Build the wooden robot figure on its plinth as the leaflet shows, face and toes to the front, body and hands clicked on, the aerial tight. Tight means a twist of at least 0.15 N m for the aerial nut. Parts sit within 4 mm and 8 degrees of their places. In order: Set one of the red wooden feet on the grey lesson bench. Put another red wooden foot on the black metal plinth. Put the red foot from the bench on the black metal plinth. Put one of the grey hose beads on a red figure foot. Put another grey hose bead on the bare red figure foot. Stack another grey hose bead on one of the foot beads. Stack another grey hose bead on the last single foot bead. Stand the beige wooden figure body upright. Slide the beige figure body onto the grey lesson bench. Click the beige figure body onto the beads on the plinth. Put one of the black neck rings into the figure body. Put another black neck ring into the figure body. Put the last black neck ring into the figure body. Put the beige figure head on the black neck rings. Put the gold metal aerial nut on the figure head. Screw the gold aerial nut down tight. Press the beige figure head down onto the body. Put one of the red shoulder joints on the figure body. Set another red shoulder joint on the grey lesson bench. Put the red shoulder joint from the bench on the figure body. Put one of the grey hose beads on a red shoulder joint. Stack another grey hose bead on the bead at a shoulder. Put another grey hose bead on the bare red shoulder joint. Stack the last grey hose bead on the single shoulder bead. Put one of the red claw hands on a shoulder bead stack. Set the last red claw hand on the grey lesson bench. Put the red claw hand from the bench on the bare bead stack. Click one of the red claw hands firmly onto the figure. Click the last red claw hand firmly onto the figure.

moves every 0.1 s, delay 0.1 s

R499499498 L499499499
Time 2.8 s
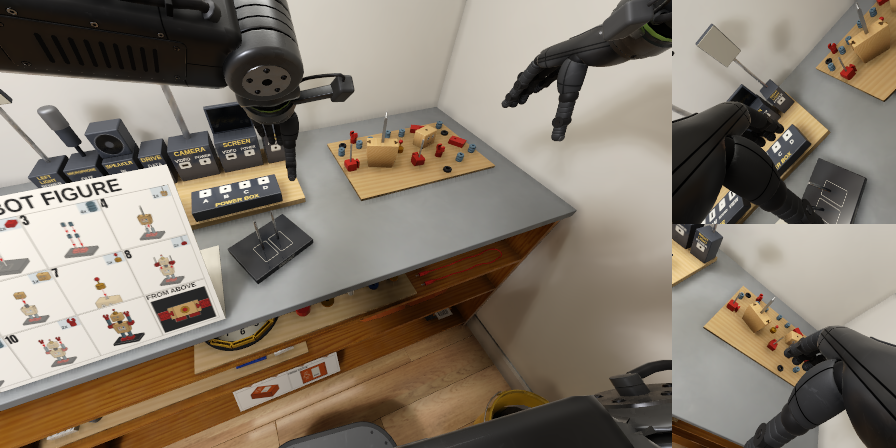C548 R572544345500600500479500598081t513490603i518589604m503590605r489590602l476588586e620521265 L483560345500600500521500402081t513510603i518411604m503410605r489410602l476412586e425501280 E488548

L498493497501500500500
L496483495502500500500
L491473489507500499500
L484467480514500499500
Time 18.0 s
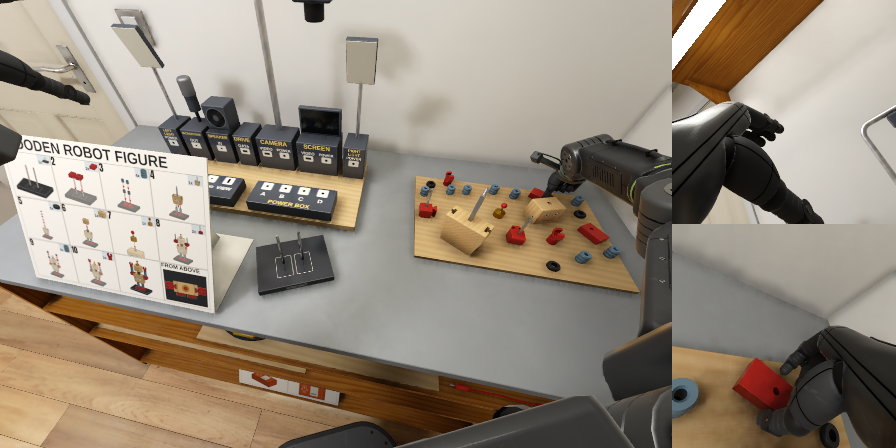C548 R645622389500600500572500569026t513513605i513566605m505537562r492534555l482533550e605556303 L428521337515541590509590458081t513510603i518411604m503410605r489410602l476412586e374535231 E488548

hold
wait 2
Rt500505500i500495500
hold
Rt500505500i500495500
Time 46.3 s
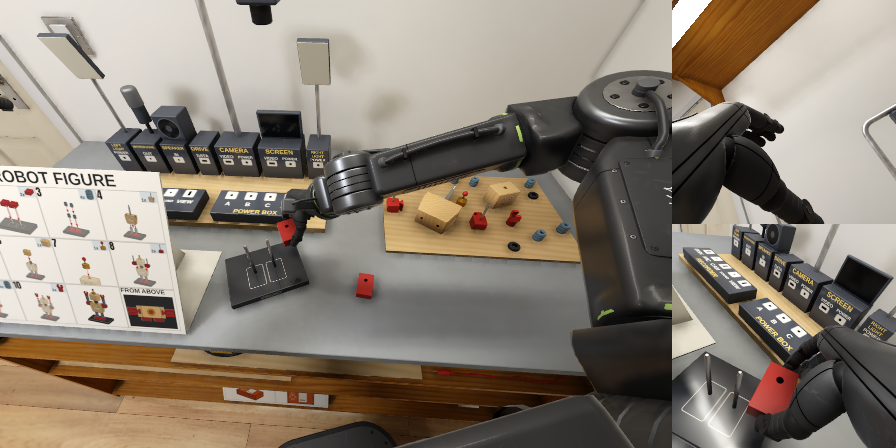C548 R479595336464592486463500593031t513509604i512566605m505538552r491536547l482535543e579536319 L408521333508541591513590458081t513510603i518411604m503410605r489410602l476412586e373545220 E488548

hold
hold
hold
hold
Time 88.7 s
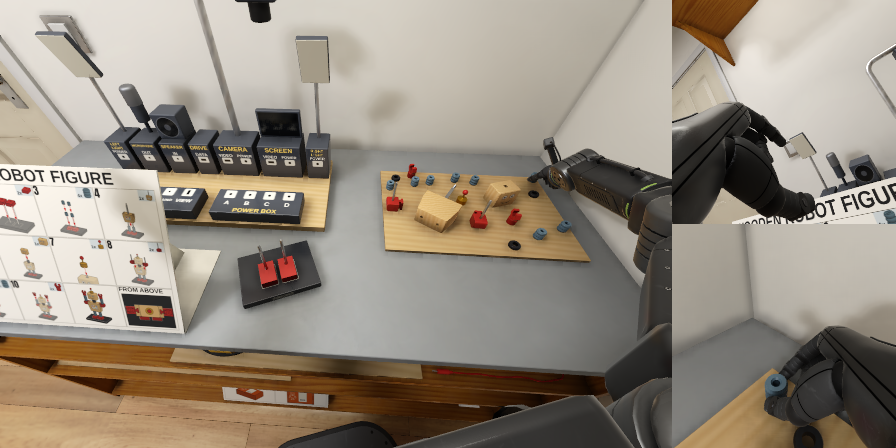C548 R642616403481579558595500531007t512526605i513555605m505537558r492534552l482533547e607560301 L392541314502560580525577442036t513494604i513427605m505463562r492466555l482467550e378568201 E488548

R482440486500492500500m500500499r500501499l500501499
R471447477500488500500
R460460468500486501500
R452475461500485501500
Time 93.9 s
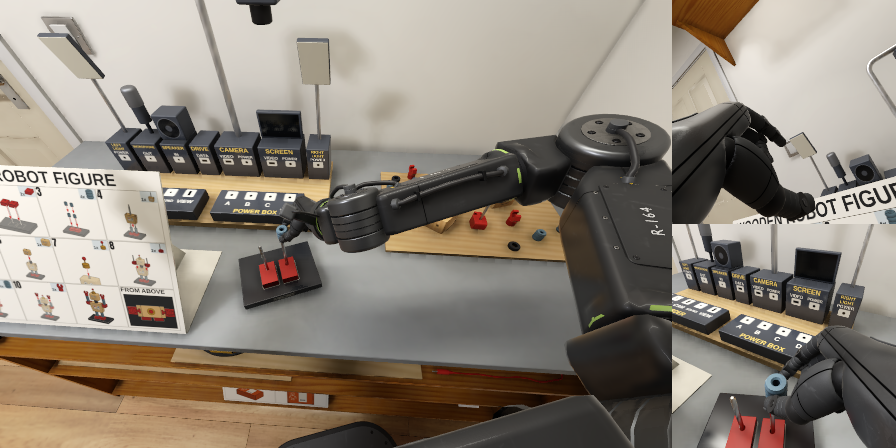C548 R478594334438579496495501600007t512526605i513555605m506537557r492534550l482534546e580548320 L392542314502560580526577442036t513494604i513427605m505463562r492466555l482467550e379569201 E488548

R501509499
R501509499
R501509499
R501511499
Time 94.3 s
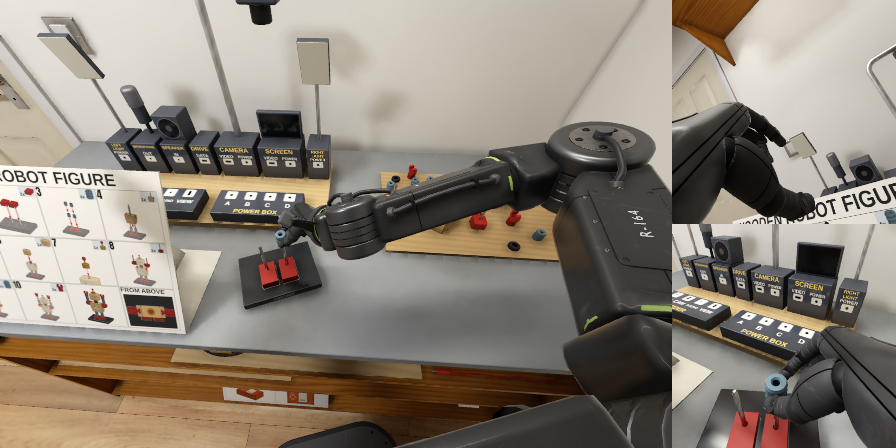C548 R477598333438578496495501600007t512526605i513555605m506537557r492534550l482534546e579550321 L392542314502560580526577442036t513494604i513427605m505463562r492466555l482467550e379569201 E488548

R501517499e499508501
R502524499
R501532500
R501536499
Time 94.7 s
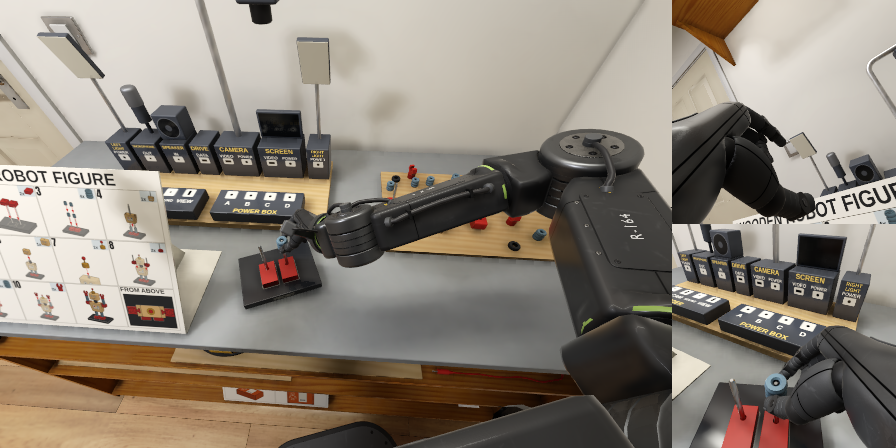C548 R477602333438578496495501600007t512526605i513555605m506537557r492534550l482534546e579553321 L392542314502560580526577442036t513494604i513427605m505463562r492466555l482467550e379569201 E488548

R501534499
R502527499e497516499
R502516499
hold
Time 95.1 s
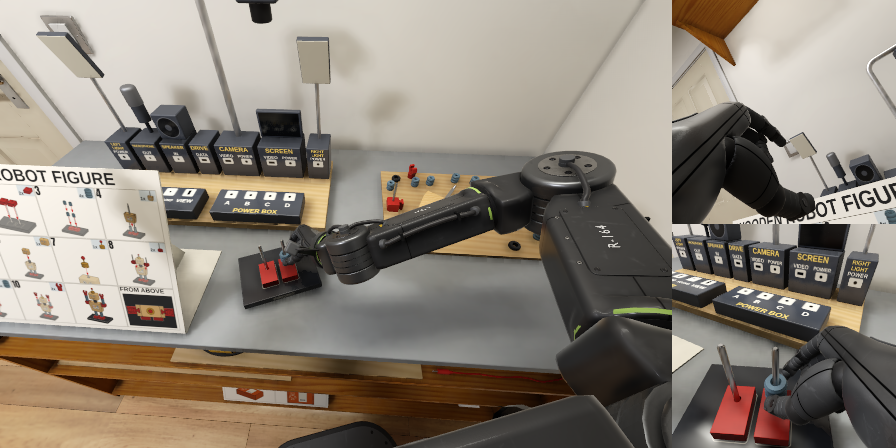C548 R477614333438578496495501600007t512526605i513555605m506537557r492534550l482534546e578560320 L392541314502560580526577442036t513494604i513427605m505463562r492466555l482467550e379568201 E488548

R501502499
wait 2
Rt500503499i500497499
Rt499500500i500500501
Rt500499500i500501500
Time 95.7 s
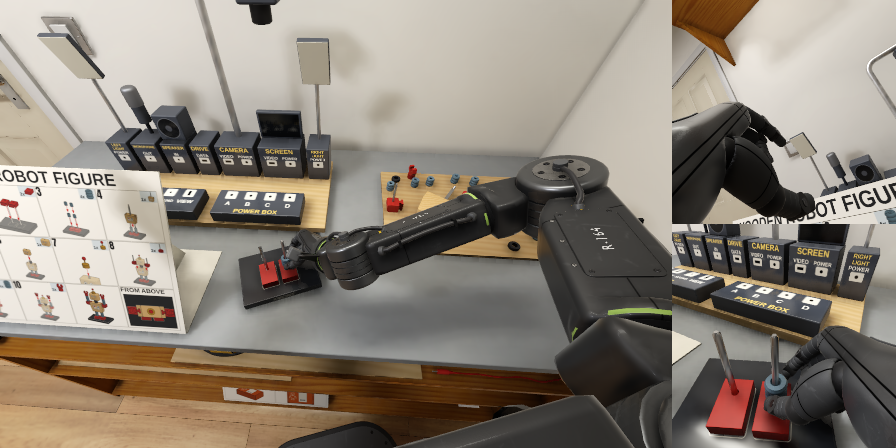C548 R477616333438578496495501600007t512526605i513556605m506537557r492534550l482534546e578561321 L392542314502560580526577442036t513494604i513427605m505463562r492466555l482467550e379569201 E488548

Rt500498500i500501500
Rt500498500i500502499
Rt500497500i500503500
Rt500493500i500505500m500500502r500500502l500500501
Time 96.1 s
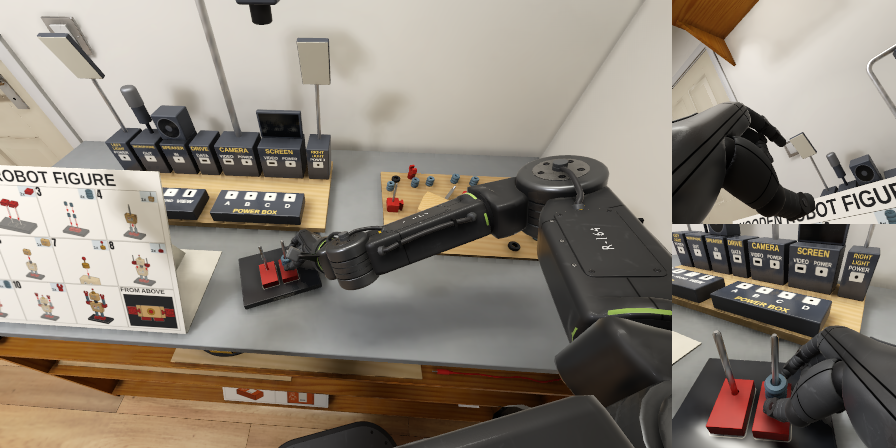C548 R477616333438578496495501600011t512524605i513558605m506537557r492534550l482534546e578561321 L392542314502560580526577442036t513494604i513427605m505463562r492466555l482467550e379569201 E488548

Ri500503500m500500504r500499504l500499502
Ri500501500m500500504l500499503
Rm500500503
R501495500r500500502l501499502
R501487500l501500501
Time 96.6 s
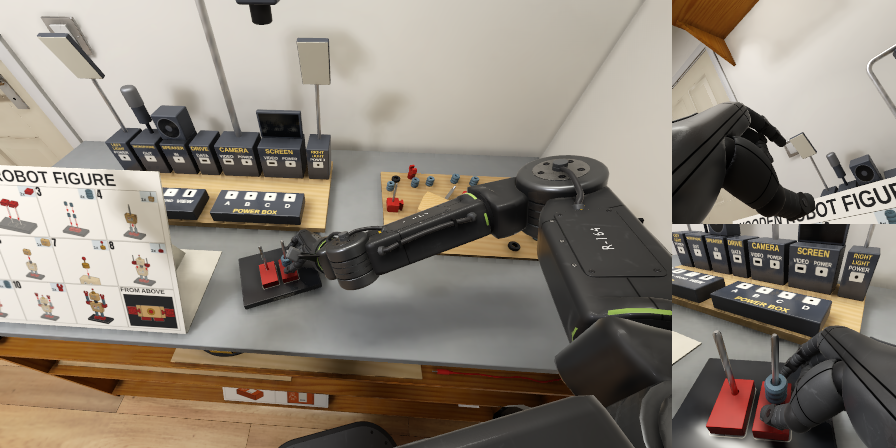C548 R477616333438578496495501600019t512518605i513561605m506537561r492533554l482533548e578561321 L392542314502560580526577442036t513494604i513427605m505463562r492466555l482467550e379569201 E488548

R501474500l500500501
R501460499l500500501
R507450500e510466499
R518447502500501499500e519461493
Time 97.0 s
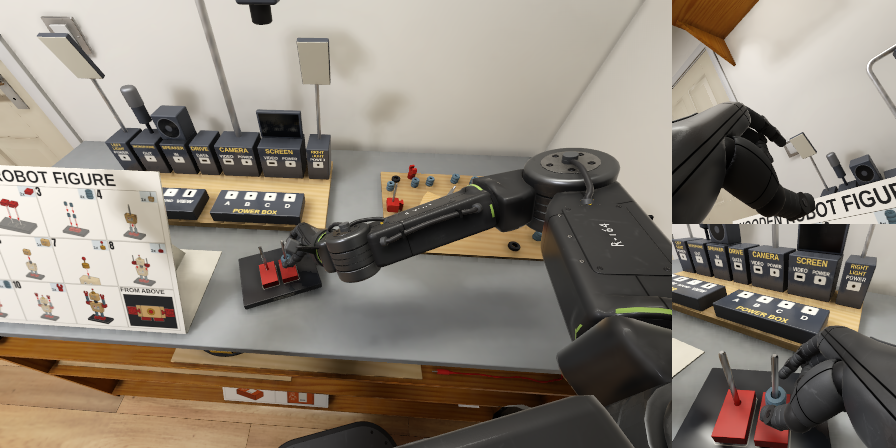C548 R477609333438578496495501600019t512517605i513561605m506536562r492534555l482533550e579558321 L392542314502560580526577442036t513494604i513427605m505463562r492466555l482467550e379569201 E488548

R535457506500503497500e532466485
R552475509500505495500e545478477
R564491512500506494500e553489469
R570500514500507494500e556495463
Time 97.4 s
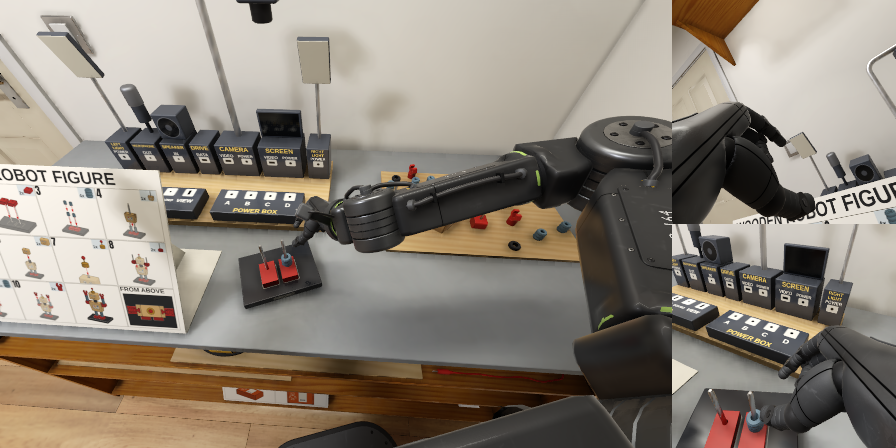C548 R486594335440580498498501600019t512517605i513561605m506537562r492534555l482533550e588546317 L392541314502560580526577442036t513494604i513427605m505463562r492466555l482467550e379568201 E488548

R572504516500507494500e555499458
R572505517500507493500
R572505518500507493500
R571505520500507493500
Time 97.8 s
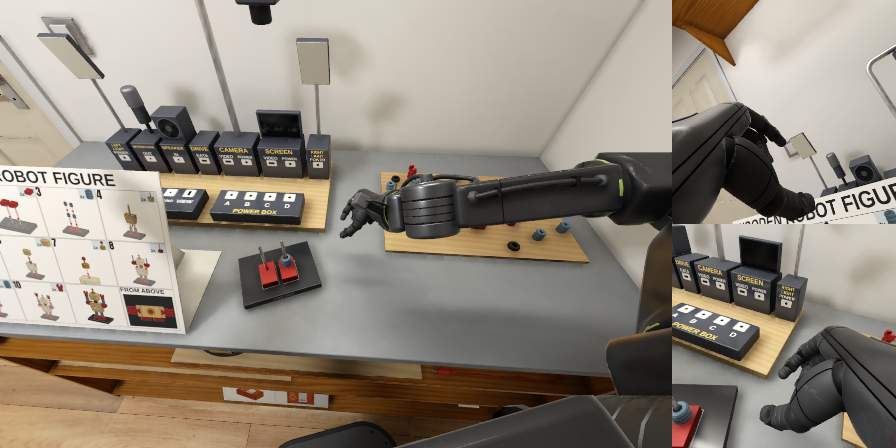C548 R509595340445584503505500600019t512517605i513561605m506537562r492534555l482533550e606546304 L392542314502560580525577442036t513494604i513427605m505463562r492466555l482467550e379569201 E488548

R571505522499508493500
R570505524499508493500
R568505526499508493500
R567505528499507494500
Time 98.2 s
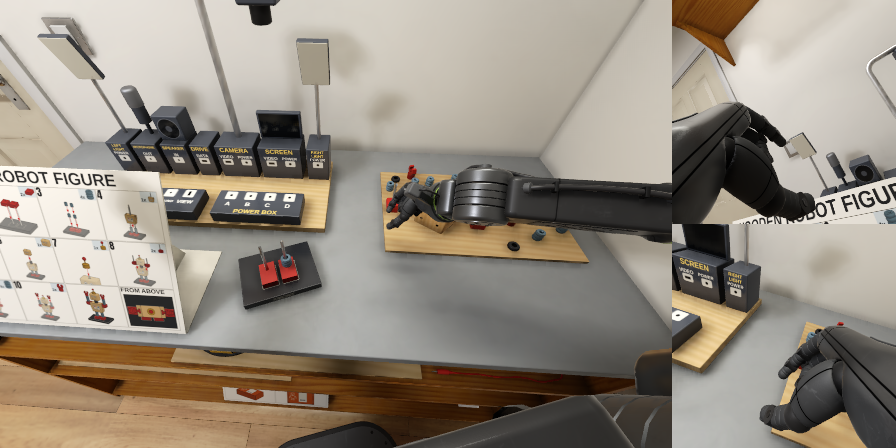C548 R533597348452588506514501599019t512517605i513561605m506537562r492534555l482533550e618549288 L392542314502560580525577442036t513494604i513427605m505463562r492466555l482467550e378569201 E488548

R566505531499507494500
R565505533499507494500
R563504536499508493500
R561504539499508493500
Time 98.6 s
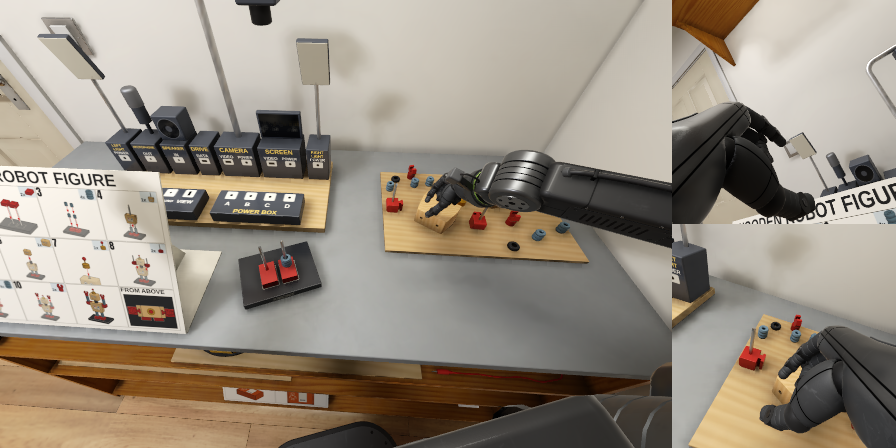C548 R555599358459591508521501598019t512517605i513561605m506537562r492534555l482533550e623551279 L392542314502560580525577442036t513494604i513427605m505463562r492466555l482467550e378569201 E488548

R558504542499508493500
R556505545499507493500e492493516 Le500500501
R554505548499507493500
R552504551499507493500
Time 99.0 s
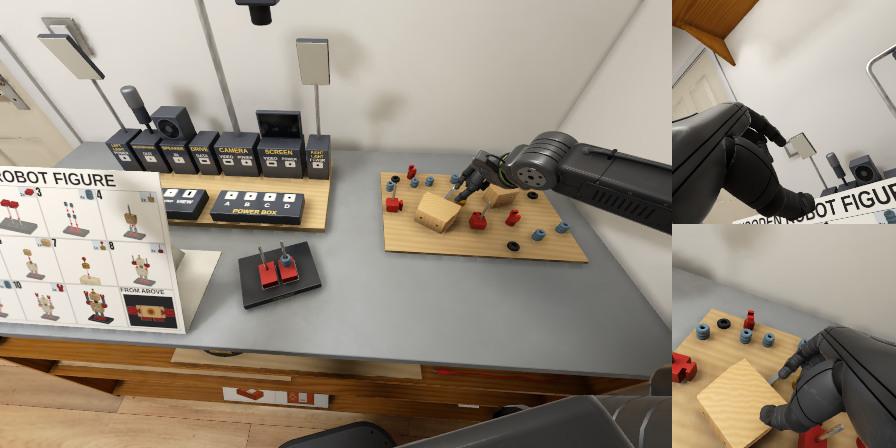C548 R575601371466594509529501596019t512517605i513561605m506537562r492534555l482533550e622550280 L392542314502560580525577442036t513494604i513427605m505463562r492466555l482467550e378569201 E488548

R551503552499508493500
R550504552498508493500
R549507551499508493500
R547514548499508493500
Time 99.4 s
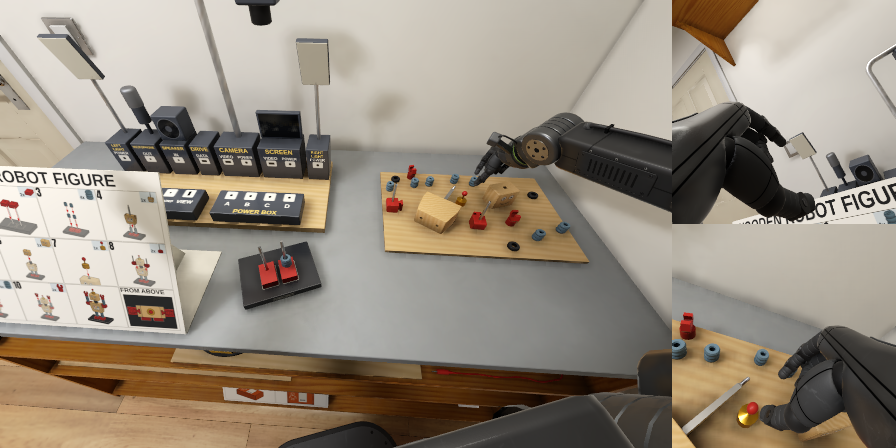C548 R592603388473596509537501593019t512517605i513561605m506537562r492534555l482533550e616548290 L392542314502560580525577442036t513494604i513427605m505463562r492466555l482467550e378569201 E488548

R538521540499507494500
R525527527499505495500
R513525514
hold
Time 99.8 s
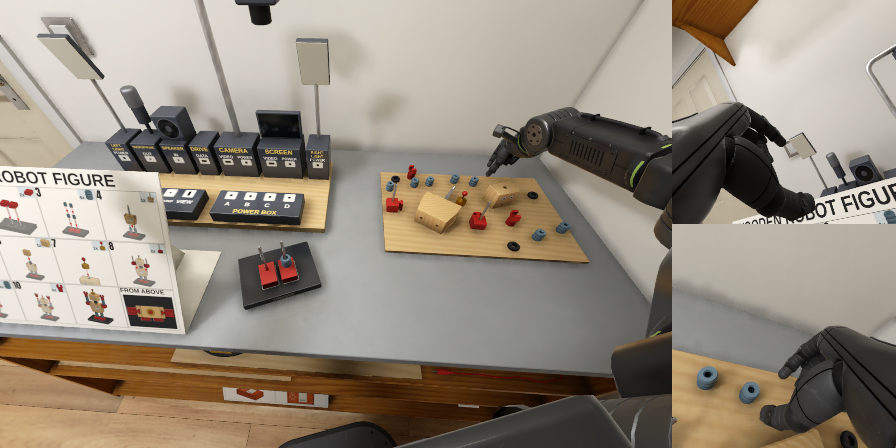C548 R606609402480598509544501590019t512517605i513561605m506537562r492534555l482533550e606551303 L392542314502560580525577442036t513494604i513427605m505463562r492466555l482467550e378569201 E488548

R500506501501501499500
hold
hold
hold
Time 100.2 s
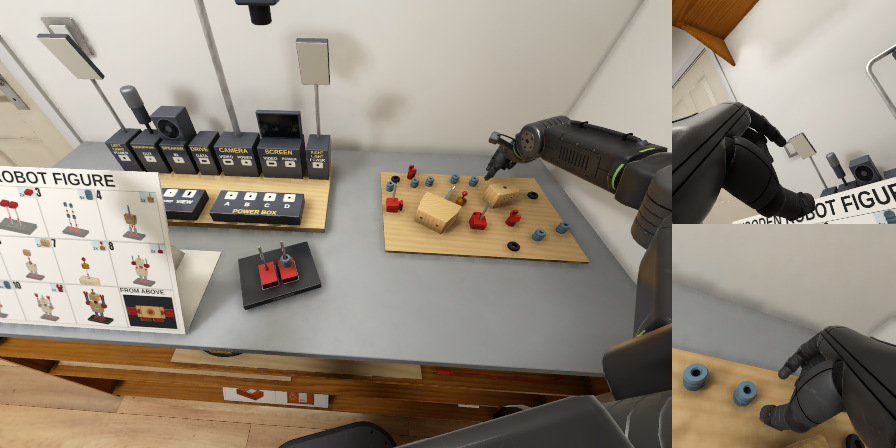C548 R608613403481598509545500589019t512517605i513561605m506537562r492534555l482533550e604553305 L392542314502560580525577442036t513494604i513427605m505463562r492466555l482467550e378569201 E488548

hold
hold
R499499499
hold
R499499499
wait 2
R493505502e494499506
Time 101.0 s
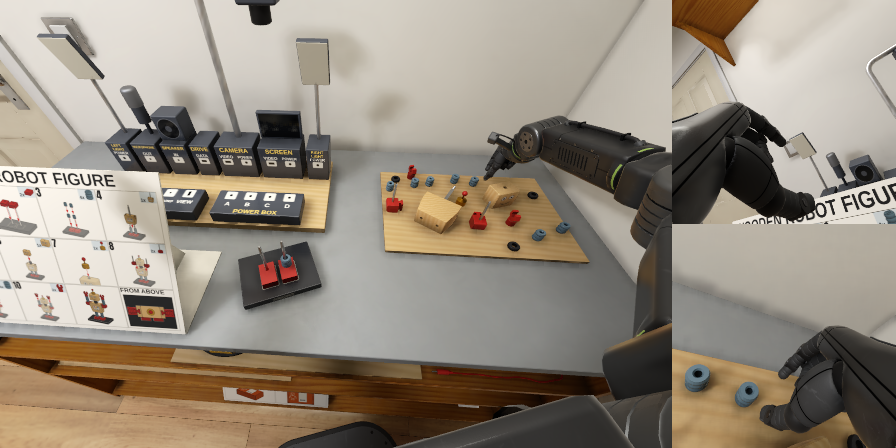C548 R607613403481598509545500589019t512517605i513561605m506537562r492534555l482533550e604553305 L392542314502560580525577442036t513494604i513427605m505463562r492466555l482467550e378569201 E488548

R488510505
R486515506
R489517504
R493517501
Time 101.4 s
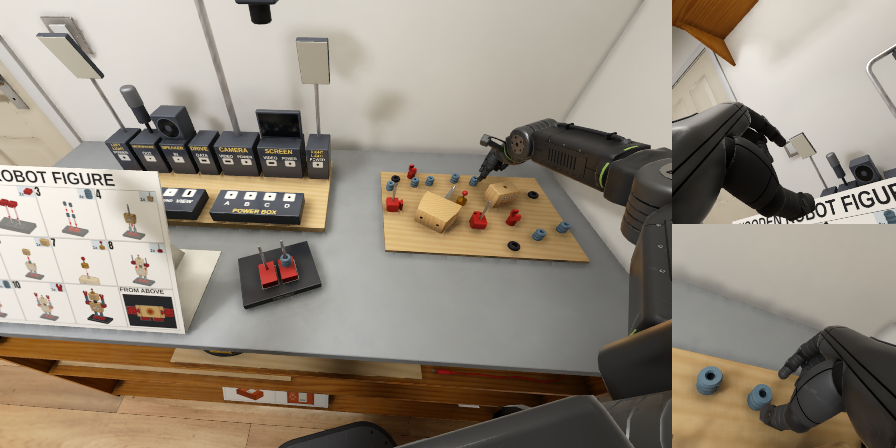C548 R604616405481598509545500589019t512517605i513561605m506537562r492534555l482533550e602553307 L392542314502560580526577442036t513494604i513427605m505463562r492466555l482467550e378569201 E488548

R497516500
R499511499
hold
hold
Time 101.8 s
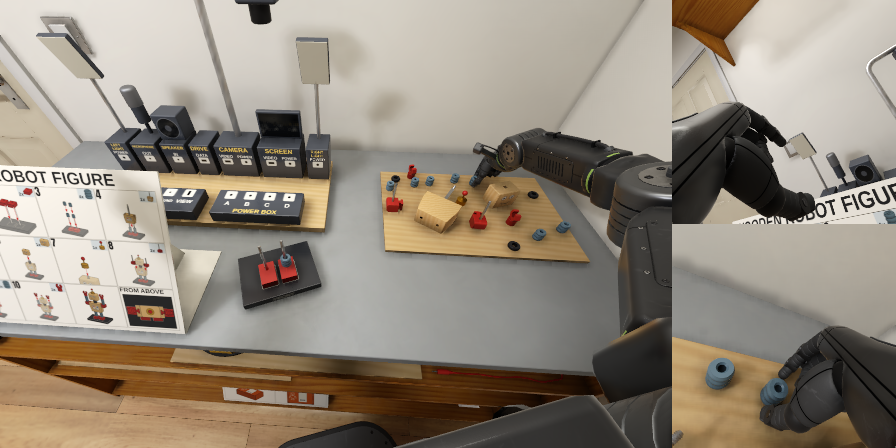C548 R603621406481598509545500589019t512517605i513561605m506537562r492534555l482533550e600555309 L392542314502560580525577442036t513494604i513427605m505463562r492466555l482467550e378569201 E488548

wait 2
Rt501507500i500495500
hold
Rt500506500i500495500
Rt500505500i500495500
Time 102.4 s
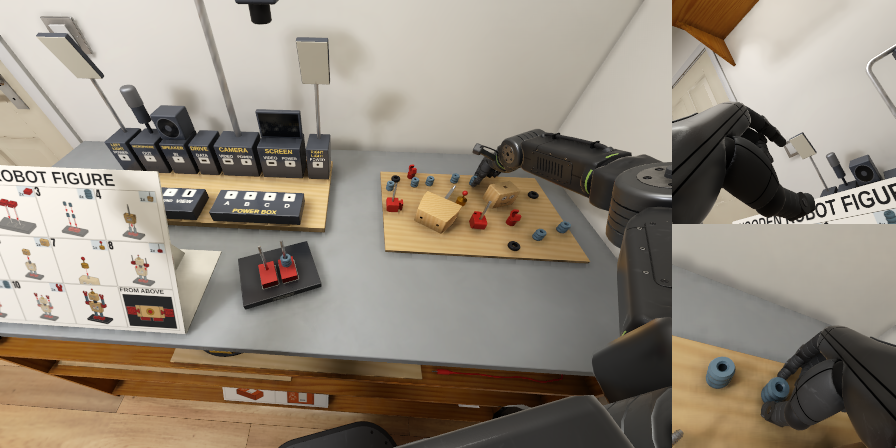C548 R603621406481598509545500589012t513522605i513558605m506537562r492534555l482533550e600556309 L392542314502560580525577442036t513494604i513427605m505463562r492466555l482467550e378569201 E488548

Rt500505500i500495500
Rt500502500i500499500
Rt500506498i501495498r500500499l500500499
Ri501494498m500500498r500500498l500500498
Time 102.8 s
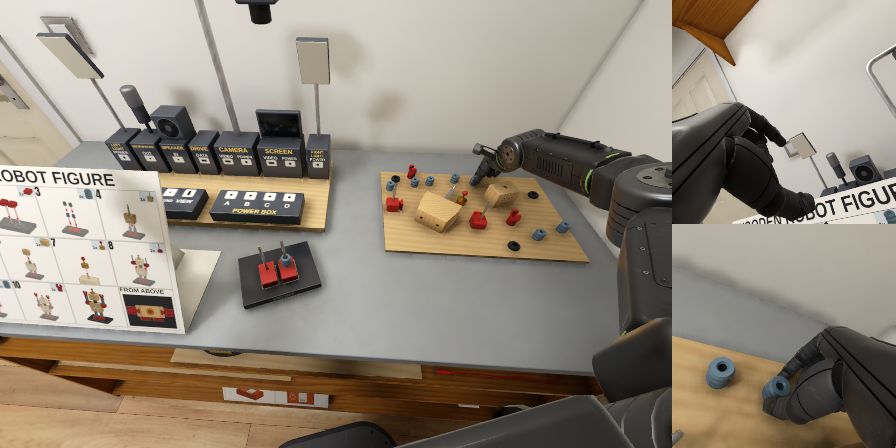C548 R603621406481598509545500589008t513525605i512555606m506537562r492534555l482533550e600556309 L392542314502560580525577442036t513494604i513427605m505463562r492466555l482467550e378569201 E488548

R500495499t500508498i501492498m500500497r500500497
R500486499t501507498l501500498
R497472498500499500500m500500497r500500498l501500498
R492457497500498500500r500501498
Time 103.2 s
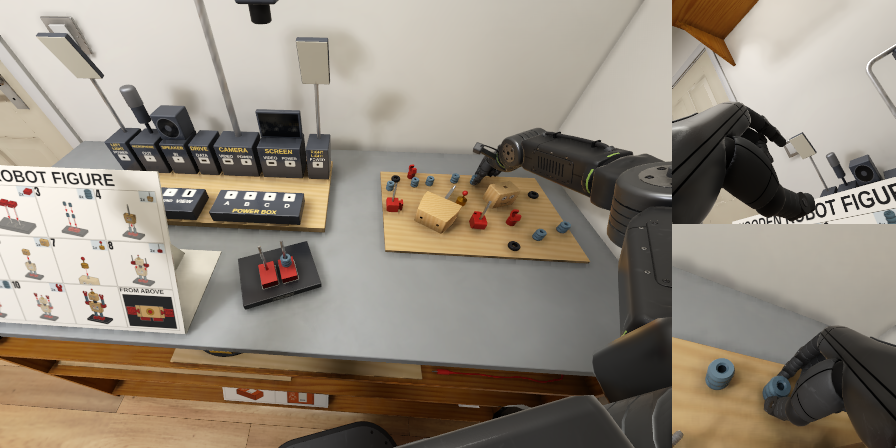C548 R603620406481598509545500589007t512526605i513554605m506537559r492534553l482533548e600555308 L392542314502560580525577442036t513494604i513427605m505463562r492466555l482467550e378569201 E488548

R480450494500494500500
R465452491500490500500e510476490
R450462488500486500500e507479492
R439474486500484500500e503484496
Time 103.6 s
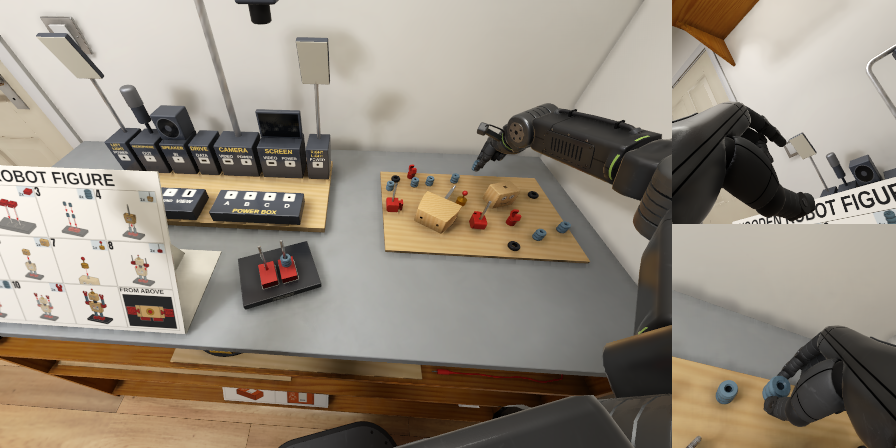C548 R597606404481598509540500591007t512526605i513554605m506537557r492534551l483533547e604549305 L392542314502560580525577442036t513494604i513427605m505463562r492466555l482467550e378569201 E488548

R433485484500483500500e500490499
R431491482499483501500e497493502
R430493480499483501500e495492503
R430494479499482501500
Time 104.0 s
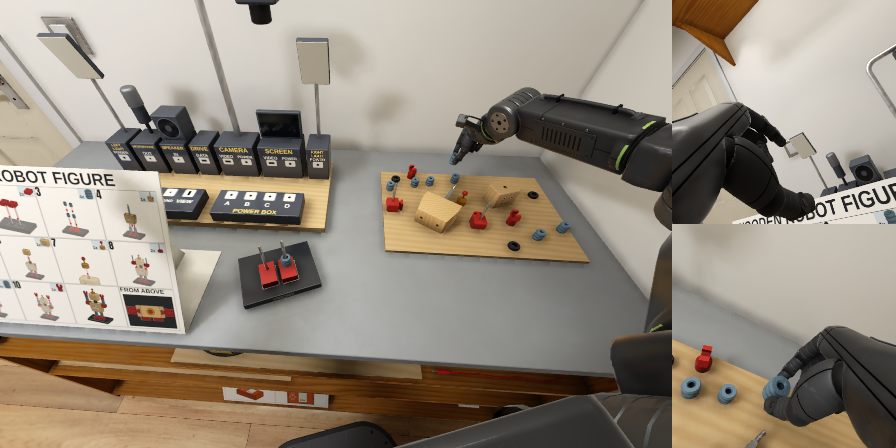C548 R577599400480598505523499597007t512526605i513554605m506537557r492534551l483533547e605544304 L392542314502560580525577442036t513494604i513427605m505463562r492466555l482467550e378569201 E488548

R430494478500482500500
R431495476500482500500
R432494475500483501500
R433494473499483501500e485493511
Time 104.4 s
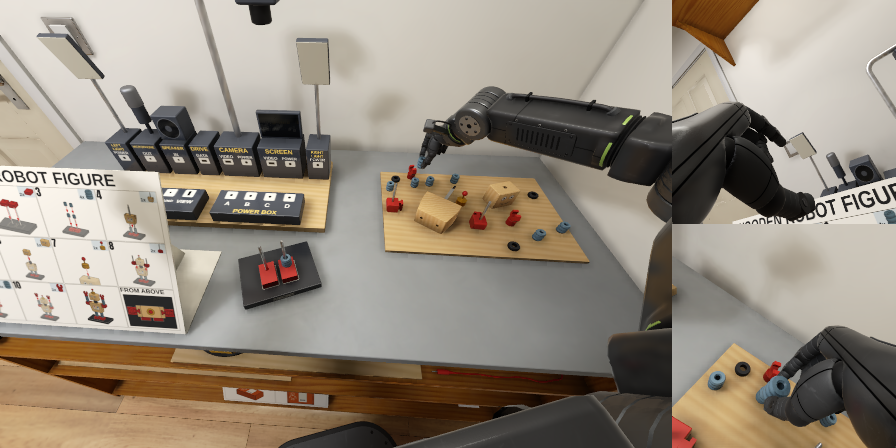C548 R554597393480598501504499600007t512526605i513554605m506537557r492534551l483533547e602542306 L392542314502560580525577442036t513494604i513427605m505463562r492466555l482467550e379569201 E488548

R434494471499483501500e483492512
R435494469499483501500e482492512
R436494467500483501500e481493512
R438494465500483501500
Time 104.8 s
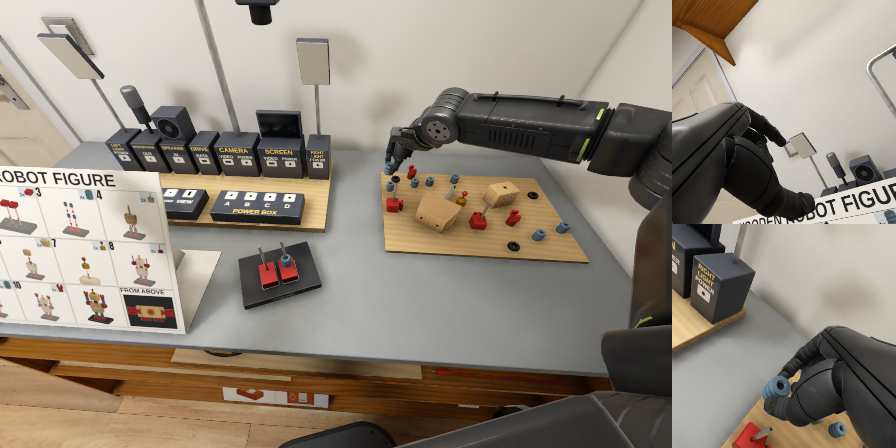C548 R532596385480598497485500599007t512526605i513554605m506537557r492534551l483533547e597540310 L392542314502560580525577442036t513494604i513427605m505463562r492466555l482467550e379569201 E488548

R439494462500482500500
R441494459500483500500
R443493457500483500500e478492511
R446493454499483501500e478491510
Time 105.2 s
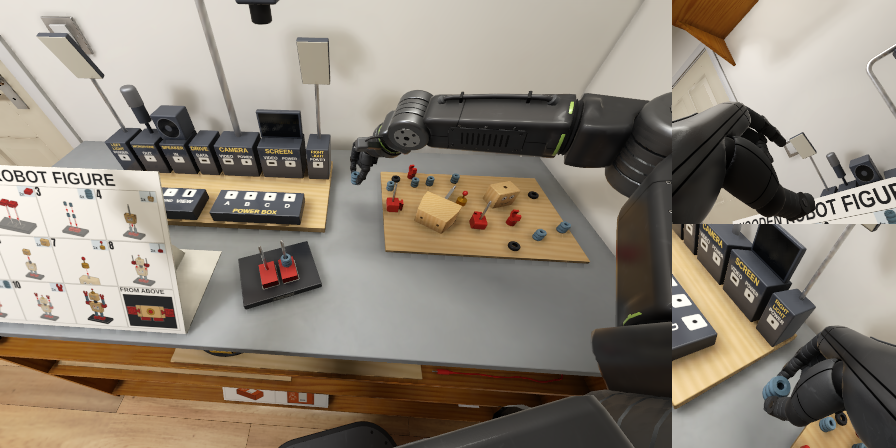C548 R511594373481598493466500594007t512526605i513554605m506537557r492534551l483533547e591538314 L392542314502560580526577442036t513494604i513427605m505463562r492466555l482467550e379569201 E488548

R448493452499483501500
R449494450499483501500
R450494449500483501500
R450494449500483500500e470492510
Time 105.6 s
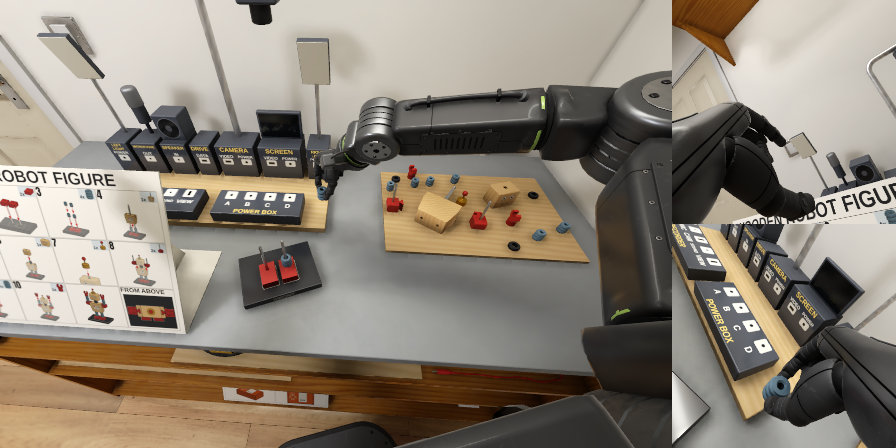C548 R493592358482598489448500586007t512526605i513554605m506537557r492534551l483533547e584535317 L392542314502560580526577442036t513494604i513427605m505463562r492466555l482467550e379569201 E488548

R451494449500483500500e466492510
R452495450500483500500e463492509
R459500456499485501500
R469507467499489501500
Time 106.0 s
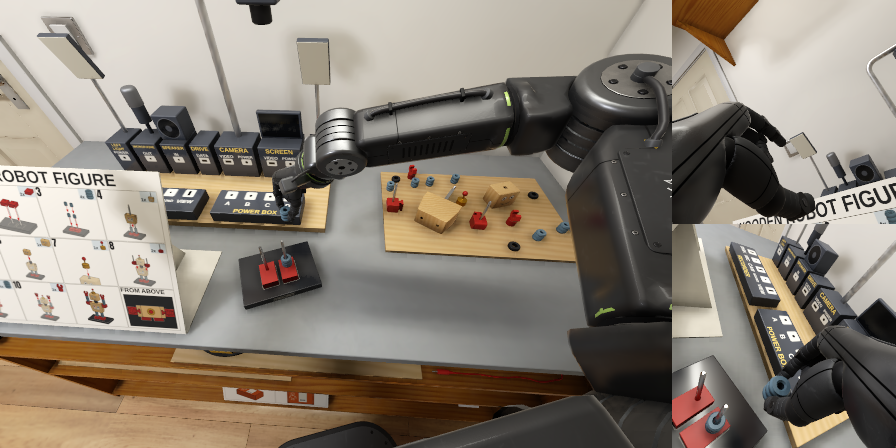C548 R477590341485598487433500574007t512526605i513554605m506537557r492534551l483533547e573532320 L392542314502560580526577442036t513494604i513427605m505463562r492466555l482467550e379569201 E488548

R481510479499493501500
hold
hold
hold
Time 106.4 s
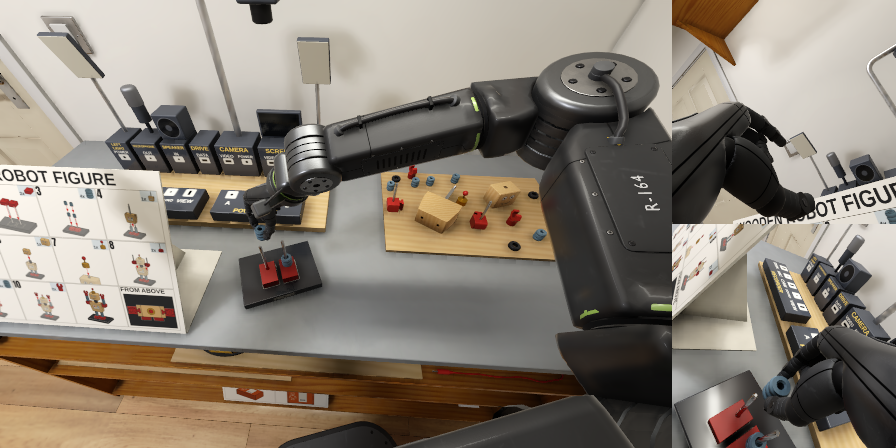C548 R468592333486598484426500567007t512526605i513554605m506537557r492534551l483533547e566533322 L392542314502560580526577442036t513494604i513427605m505463562r492466555l482467550e379569201 E488548

hold
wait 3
R502500499
R503500499
hold
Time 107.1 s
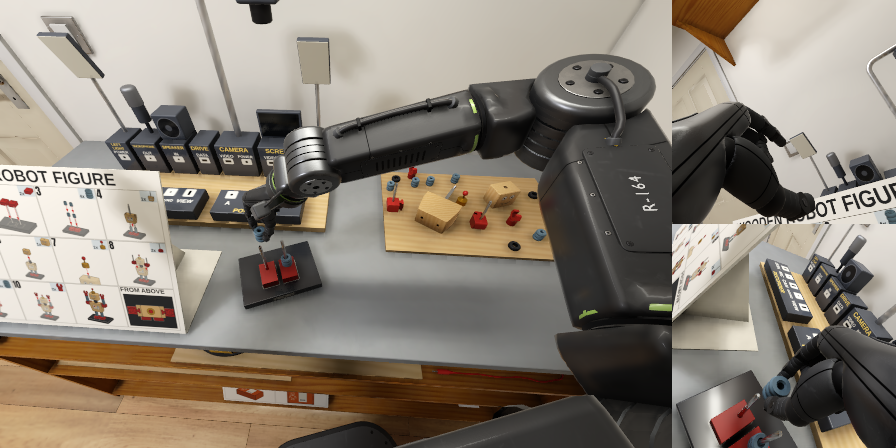C548 R468592332486598484425500567007t512526605i513554605m506537557r492534551l483533547e566534322 L392542314502560580526577442036t513494604i513427605m505463562r492466555l482467550e379569201 E488548

hold
R501499500
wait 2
R498502495501500500500
R496504491
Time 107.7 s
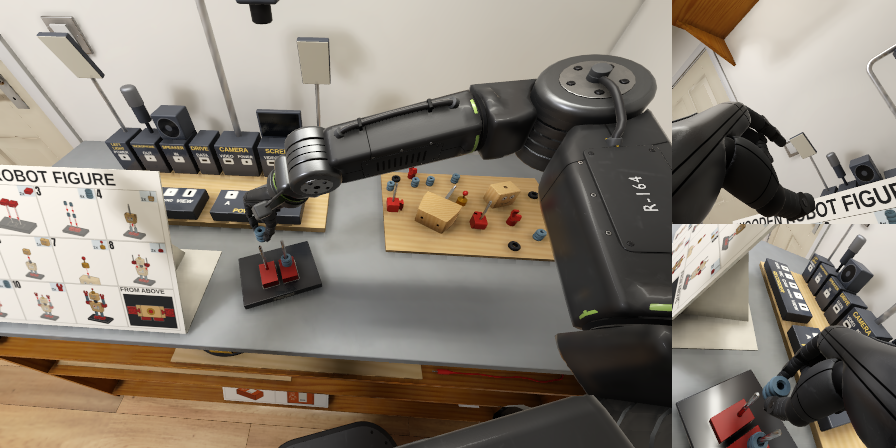C548 R468592333486598484425500567007t512526605i513554605m506537557r492534551l483533547e566534322 L392542314502560580526577442036t513494604i513427605m505463562r492466555l482467550e379569201 E488548

R495507491
R497508494
R500509498
R501510499
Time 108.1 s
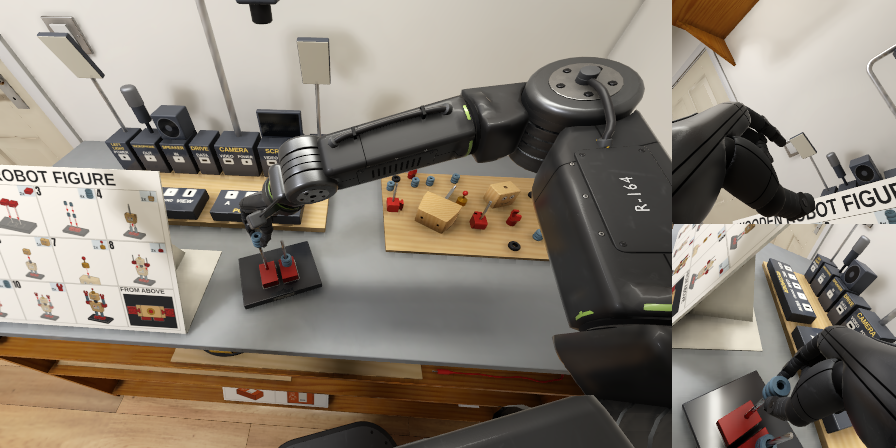C548 R467594330486598485425500567007t512526605i513554605m506537557r492534551l483533547e564535323 L392542314502560580526577442036t513494604i513427605m505463562r492466555l482467550e379569201 E488548

R502510500
R501511499
R501516499
R501522499e496512503
